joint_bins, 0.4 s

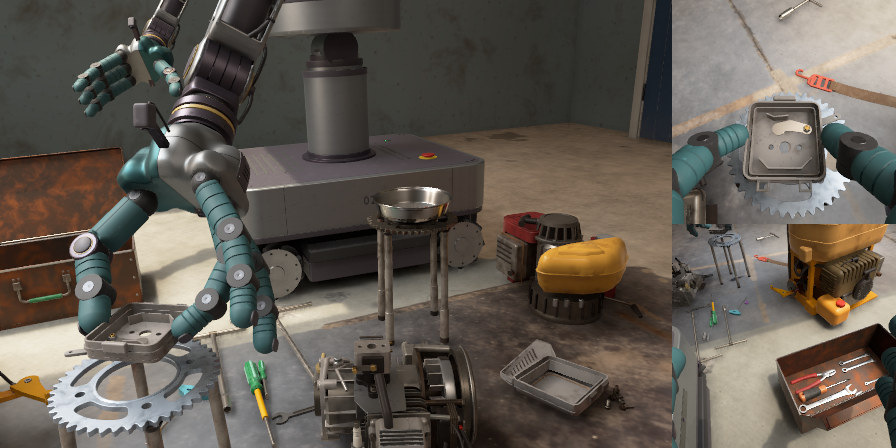R joints 69 94 31 89 3 30 -50, 522 -92 478, 24 87 -43, 96 -28 -4, 202, tips 0 -119 232, 37 116 235, 0 116 235, -37 116 235. L joints 80 99 31 59 -5 -41 49, 467 879 311, 35 68 -65, 89 -46 0, 74, tips 0 53 232, 37 -125 232, 0 -49 234, -37 -125 232. Torso joints 41. Camera 400 1428 566, -24 -92 -31, -96 27 -5

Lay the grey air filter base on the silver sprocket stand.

128 128 128 128 128 128 128 255 128 128 128 128 128 128 128 128 128 128 128 128 128 128 128 127 128 129 128 75 128 128 128 128 128 128 128 128 128 128 128 128 128
